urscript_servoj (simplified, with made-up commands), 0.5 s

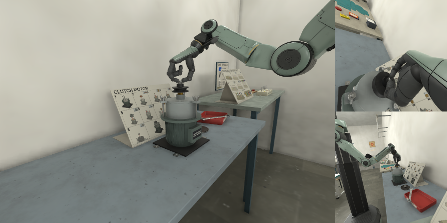R joints -64 33 89 34 -93 -44, 240 623 289, -5 8 -100, -48 87 10, 4, tips 22 38 129, 25 69 131, 8 54 79, -13 51 70. Torso joints 705. Base. Camera -434 366 337, 88 42 -24, 42 -91 -4
servoj([-1.1155, 0.5762, 1.5452, 0.5921, -1.6289, -0.7749])
rq_move(247)
set_thumb([0.022, 0.038, 0.129])
set_index([0.025, 0.069, 0.131])
set_middle([0.008, 0.054, 0.079])
set_ring([-0.013, 0.051, 0.070])
set_torso([0.705])
set_base([0.000, 0.000, 0.0000])

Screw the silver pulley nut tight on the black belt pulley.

servoj([-1.2889, 0.4225, 1.8081, -0.0085, -1.4808, 0.0060])
rq_move(254)
set_thumb([0.023, 0.046, 0.125])
set_index([0.027, 0.060, 0.126])
set_middle([0.008, 0.054, 0.076])
set_ring([-0.013, 0.051, 0.069])
